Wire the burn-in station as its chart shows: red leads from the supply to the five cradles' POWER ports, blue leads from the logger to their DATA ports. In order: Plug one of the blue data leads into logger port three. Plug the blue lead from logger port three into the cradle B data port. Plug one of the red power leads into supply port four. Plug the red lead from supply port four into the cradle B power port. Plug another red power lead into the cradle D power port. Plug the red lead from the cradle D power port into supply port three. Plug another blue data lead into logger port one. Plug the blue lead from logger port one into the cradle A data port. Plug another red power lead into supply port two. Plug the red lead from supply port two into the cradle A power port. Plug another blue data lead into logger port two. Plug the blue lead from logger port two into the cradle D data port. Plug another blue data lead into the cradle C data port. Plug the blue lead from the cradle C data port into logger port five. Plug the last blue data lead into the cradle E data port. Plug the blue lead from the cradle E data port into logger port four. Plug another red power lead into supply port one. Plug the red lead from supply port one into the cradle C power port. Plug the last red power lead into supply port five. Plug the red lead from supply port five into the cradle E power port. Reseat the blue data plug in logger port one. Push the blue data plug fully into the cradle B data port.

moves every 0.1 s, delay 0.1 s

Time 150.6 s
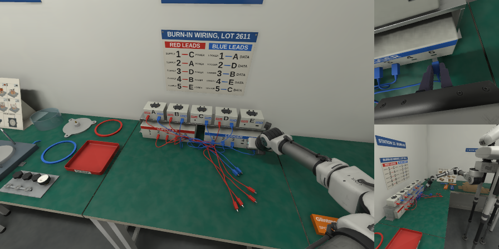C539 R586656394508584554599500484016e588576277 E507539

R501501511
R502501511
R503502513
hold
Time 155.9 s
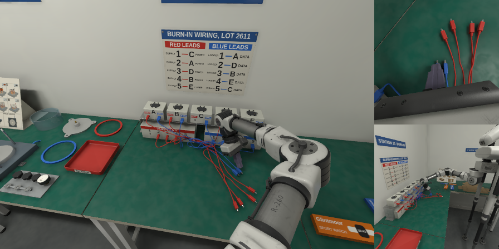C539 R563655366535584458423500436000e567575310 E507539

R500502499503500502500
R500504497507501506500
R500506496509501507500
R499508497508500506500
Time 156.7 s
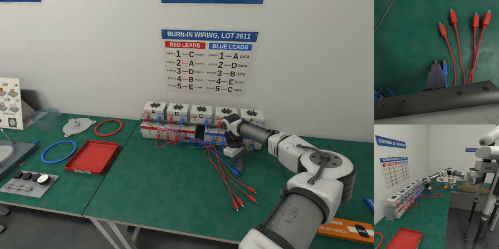C539 R563658365526591468422500437000e574576302 E507539

R507502505
R507503505
R506504504
R505505503
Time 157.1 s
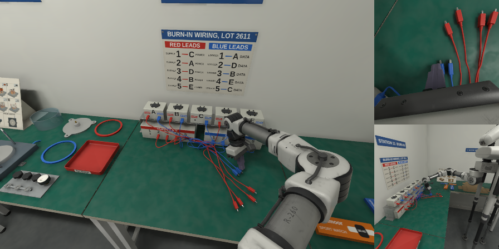C539 R566659367526591468422500437000e574577303 E507539

R503502502
R501494501e500494499
R500491500e500491499
R501493500
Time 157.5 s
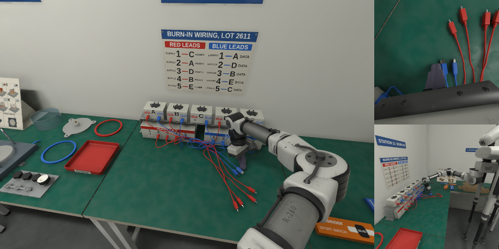C539 R567658368526591468422500437000e573577303 E507539

hold
R500500500
hold
hold
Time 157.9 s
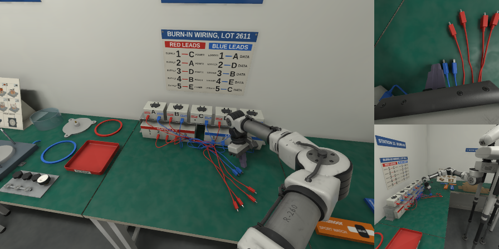C539 R568656368526591468422500437000e573575303 E507539

hold
hold
hold
hold
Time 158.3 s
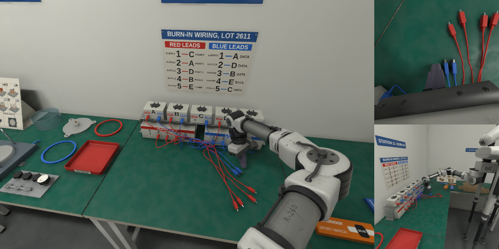C539 R568656368526591468422500437000e573575303 E507539

R498494495498501498519
R497490491496502497500
R496493488495502496500
R497501489494502496500
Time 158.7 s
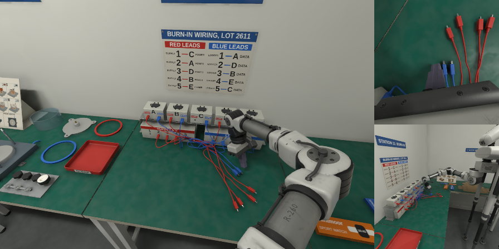C539 R567655366527590466422500438000e573574303 E507539

R498503493496501497500
hold
hold
hold
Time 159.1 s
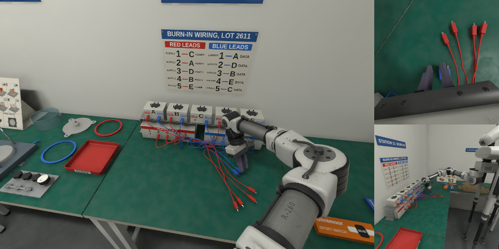C539 R566655363530587460420500439019e572574304 E507539

hold
hold
hold
R503507495
R506515490
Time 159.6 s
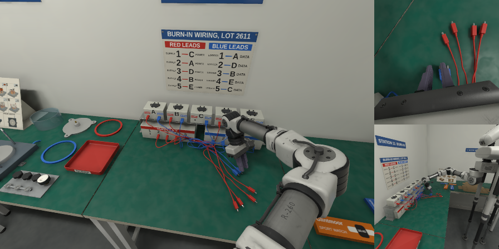C539 R566655363530587460420500439019e572574304 E507539

R504518492
R500516498
R495510505
R493504509e491500511
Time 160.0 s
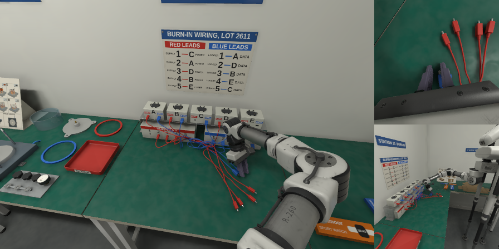C539 R567662360530587460420500439019e574578303 E507539

R492500511e491499510
R491499512
R491500511
R492500510
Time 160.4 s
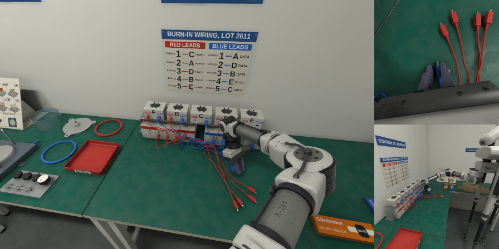C539 R564662365530587460420500439019e570578307 E507539

R495500506
hold
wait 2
R500500500500500500481
hold
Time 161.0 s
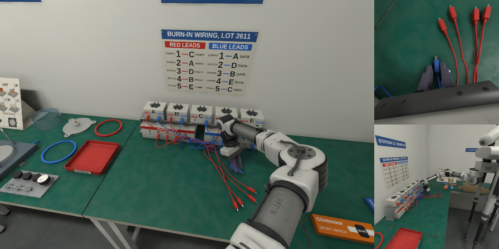C539 R562662367530587460421500439019e568579309 E507539

hold
hold
hold
hold
